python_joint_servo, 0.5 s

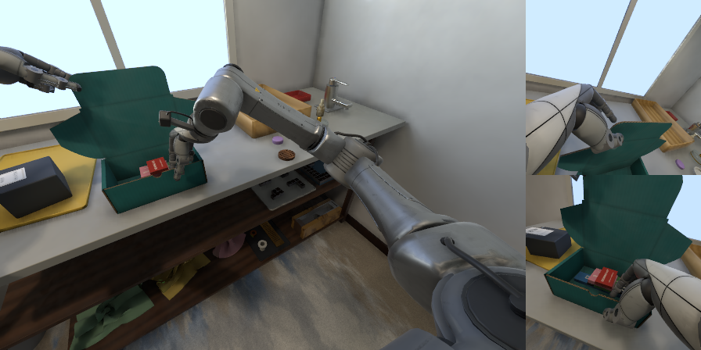R joints 67 39 -35 103 -120 83 -117, 611 10 73, -7 40 -91, 99 16 0, 12, tips 15 30 134, 16 70 135, 7 47 80, -11 44 72. L joints 72 64 -38 82 -85 53 -119, 729 162 269, 13 -84 -53, -99 -15 0, 12, tips 15 -30 134, 17 -71 136, 7 -47 80, -10 -43 71. Torso joints 483. Base. Head -22 38. Camera 135 -32 394, 72 -30 -62, -38 -92 0
right.servo_j([1.162, 0.678, -0.606, 1.798, -2.086, 1.453, -2.047])
right.gripper.move(0.012)
right.move_thumb(0.015, 0.030, 0.134)
right.move_index(0.016, 0.070, 0.135)
right.move_middle(0.007, 0.047, 0.080)
right.move_ring(-0.011, 0.044, 0.072)
left.servo_j([1.260, 1.114, -0.658, 1.429, -1.478, 0.922, -2.080])
left.gripper.move(0.012)
left.move_thumb(0.015, -0.030, 0.134)
left.move_index(0.017, -0.071, 0.136)
left.move_middle(0.007, -0.047, 0.080)
left.move_ring(-0.010, -0.043, 0.071)
torso.move(0.483)
base.move(0.000, 0.000, 0.000)
head.move(-0.392, 0.665)

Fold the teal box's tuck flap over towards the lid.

right.servo_j([1.159, 0.682, -0.606, 1.795, -2.085, 1.449, -2.054])
right.gripper.move(0.011)
right.move_thumb(0.016, 0.032, 0.134)
right.move_index(0.016, 0.069, 0.135)
right.move_ring(-0.011, 0.044, 0.071)
left.servo_j([1.263, 1.112, -0.660, 1.431, -1.481, 0.921, -2.074])
left.gripper.move(0.011)
left.move_thumb(0.015, -0.032, 0.134)
left.move_index(0.016, -0.069, 0.136)
left.move_middle(0.006, -0.047, 0.080)
left.move_ring(-0.011, -0.043, 0.072)
